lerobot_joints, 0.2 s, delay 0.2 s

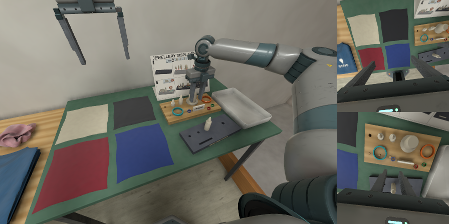R joints 101 56 -96 101 97 -92 45, 597 -358 151, -1 1 -100, 1 -100 -1, 41. L joints 129 10 -105 71 -52 97 -122, 612 16 410, 0 0 -100, 0 -100 0, 128. Torso joints 686. Base. Head -20 43. Camera 134 -31 566, 68 -25 -68, -34 -94 0
{"right_j1.pos": 101.3, "right_j2.pos": 55.5, "right_j3.pos": -96.5, "right_j4.pos": 101.1, "right_j5.pos": 97.2, "right_j6.pos": -91.6, "right_j7.pos": 44.6, "right_grip.pos": 32, "left_j1.pos": 128.7, "left_j2.pos": 10.4, "left_j3.pos": -104.5, "left_j4.pos": 71.1, "left_j5.pos": -52.3, "left_j6.pos": 96.7, "left_j7.pos": -122.0, "left_grip.pos": 100, "t1.pos": 685.5, "forward.pos": 0.0, "left.pos": 0.0, "turn_left.pos": 0.0, "pan.pos": -20.2, "tilt.pos": 43.0}

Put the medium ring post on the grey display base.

{"right_j1.pos": 98.6, "right_j2.pos": 43.6, "right_j3.pos": -96.3, "right_j4.pos": 79.9, "right_j5.pos": 96.1, "right_j6.pos": -90.3, "right_j7.pos": 35.3, "right_grip.pos": 32, "left_j1.pos": 128.7, "left_j2.pos": 10.5, "left_j3.pos": -104.5, "left_j4.pos": 71.2, "left_j5.pos": -52.2, "left_j6.pos": 96.6, "left_j7.pos": -121.9, "left_grip.pos": 100, "t1.pos": 686.2, "forward.pos": -0.1, "left.pos": 0.0, "turn_left.pos": 0.0, "pan.pos": -20.2, "tilt.pos": 43.0}
